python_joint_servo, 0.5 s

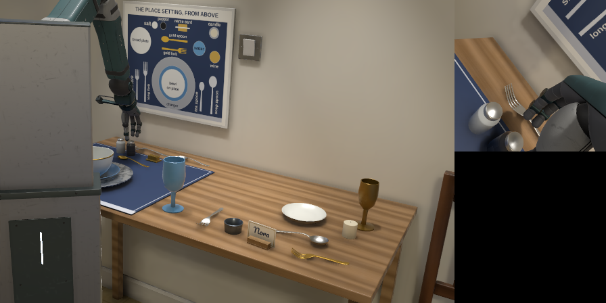R joints 29 46 110 -13 0, 557 -262 83, 0 0 -100, 87 -49 0, 47, tips 14 16 124, 21 77 125, 4 78 126. Torso joints 668. Base. Camera -1247 -109 583, 92 -27 -29, -27 -96 6
arm.servo_j([0.512, 0.804, 1.924, -0.235, 0.002])
arm.gripper.move(0.047)
arm.move_thumb(0.014, 0.016, 0.124)
arm.move_index(0.021, 0.077, 0.125)
arm.move_middle(0.004, 0.078, 0.126)
torso.move(0.668)
base.move(0.000, 0.000, 0.000)

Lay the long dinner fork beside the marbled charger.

arm.servo_j([0.512, 0.739, 1.942, -0.186, 0.002])
arm.move_thumb(0.015, 0.016, 0.124)
arm.move_index(0.020, 0.077, 0.125)
arm.move_middle(0.003, 0.077, 0.126)
